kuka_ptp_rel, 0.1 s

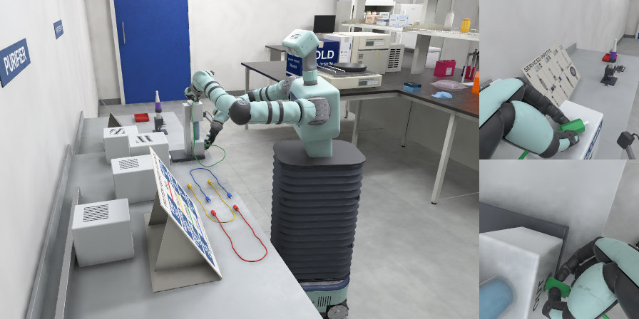R joints 53 57 -55 108 -130 57 -30, 528 -103 900, 40 88 -27, 10 -33 -94, 3, tips 13 29 91, 15 51 92, 5 38 53. L joints 93 36 -56 81 -111 62 -140, 563 -90 1141, -23 -61 -76, -93 37 -1, 2, tips 15 -28 104, 14 -48 106, 5 -38 53. Torso joints 243. Base. Camera 457 1677 1582, -6 -92 -39, -100 6 1

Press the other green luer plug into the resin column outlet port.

R: PTP_REL {A1 -0.01, A2 0.01, A3 0.00, A4 0.08, A5 -0.08, A6 0.02, A7 0.08}
R: GRIP(0.0)
L: GRIP(0.2)
